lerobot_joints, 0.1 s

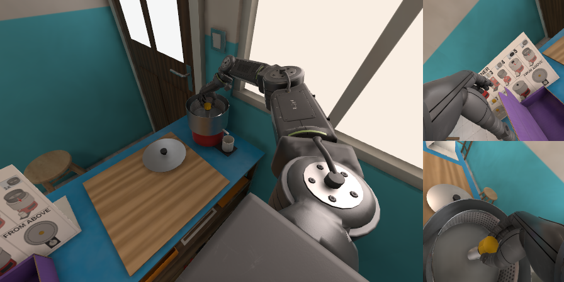R joints 87 62 -105 43 138 -60 -69, 569 -526 205, 0 2 -100, 81 58 1, 26, tips 13 17 105, 18 57 105, 3 56 105, -11 51 102, -23 53 92. L joints 136 86 -120 125 78 -73 40, 451 346 364, 0 0 -100, -100 0 0, 81, tips 13 10 103, 18 -89 104, 3 -90 105, -11 -90 102, -24 -88 86. Torso joints 815. Base. Head -47 47. Camera 108 -59 665, 46 -50 -73, -73 -68 0
{"right_j1.pos": 87.1, "right_j2.pos": 62.3, "right_j3.pos": -104.6, "right_j4.pos": 42.9, "right_j5.pos": 138.3, "right_j6.pos": -60.3, "right_j7.pos": -69.4, "right_grip.pos": 33, "right_thumb_x.pos": 12.9, "right_thumb_y.pos": 17.3, "right_thumb_z.pos": 104.7, "right_index_x.pos": 17.7, "right_index_y.pos": 56.7, "right_index_z.pos": 105.5, "right_middle_x.pos": 3.1, "right_middle_y.pos": 55.9, "right_middle_z.pos": 105.3, "right_ring_x.pos": -10.7, "right_ring_y.pos": 50.7, "right_ring_z.pos": 102.2, "right_little_x.pos": -23.0, "right_little_y.pos": 52.7, "right_little_z.pos": 91.6, "left_j1.pos": 136.2, "left_j2.pos": 86.2, "left_j3.pos": -120.1, "left_j4.pos": 124.6, "left_j5.pos": 78.3, "left_j6.pos": -72.5, "left_j7.pos": 40.1, "left_grip.pos": 100, "left_thumb_x.pos": 12.6, "left_thumb_y.pos": 10.4, "left_thumb_z.pos": 103.3, "left_index_x.pos": 17.7, "left_index_y.pos": -89.1, "left_index_z.pos": 104.2, "left_middle_x.pos": 3.3, "left_middle_y.pos": -89.6, "left_middle_z.pos": 105.2, "left_ring_x.pos": -10.5, "left_ring_y.pos": -90.1, "left_ring_z.pos": 102.1, "left_little_x.pos": -23.7, "left_little_y.pos": -87.9, "left_little_z.pos": 85.7, "t1.pos": 814.8, "forward.pos": 0.0, "left.pos": 0.0, "turn_left.pos": 0.0, "pan.pos": -47.0, "tilt.pos": 47.0}

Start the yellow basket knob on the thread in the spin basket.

{"right_j1.pos": 87.9, "right_j2.pos": 63.7, "right_j3.pos": -105.5, "right_j4.pos": 45.9, "right_j5.pos": 137.0, "right_j6.pos": -57.5, "right_j7.pos": -65.6, "right_grip.pos": 14, "right_thumb_x.pos": 13.9, "right_thumb_y.pos": 27.3, "right_thumb_z.pos": 102.7, "right_index_x.pos": 17.3, "right_index_y.pos": 50.6, "right_index_z.pos": 104.4, "right_middle_x.pos": 3.4, "right_middle_y.pos": 52.2, "right_middle_z.pos": 104.1, "right_ring_x.pos": -10.7, "right_ring_y.pos": 50.2, "right_ring_z.pos": 102.2, "right_little_x.pos": -23.1, "right_little_y.pos": 52.6, "right_little_z.pos": 91.6, "left_j1.pos": 136.2, "left_j2.pos": 86.2, "left_j3.pos": -120.1, "left_j4.pos": 124.7, "left_j5.pos": 78.3, "left_j6.pos": -72.5, "left_j7.pos": 40.1, "left_grip.pos": 100, "left_thumb_x.pos": 12.6, "left_thumb_y.pos": 10.4, "left_thumb_z.pos": 103.3, "left_index_x.pos": 17.7, "left_index_y.pos": -89.1, "left_index_z.pos": 104.2, "left_middle_x.pos": 3.3, "left_middle_y.pos": -89.6, "left_middle_z.pos": 105.2, "left_ring_x.pos": -10.5, "left_ring_y.pos": -90.1, "left_ring_z.pos": 102.1, "left_little_x.pos": -23.7, "left_little_y.pos": -87.9, "left_little_z.pos": 85.7, "t1.pos": 814.8, "forward.pos": 0.1, "left.pos": 0.1, "turn_left.pos": 0.0, "pan.pos": -47.0, "tilt.pos": 47.0}
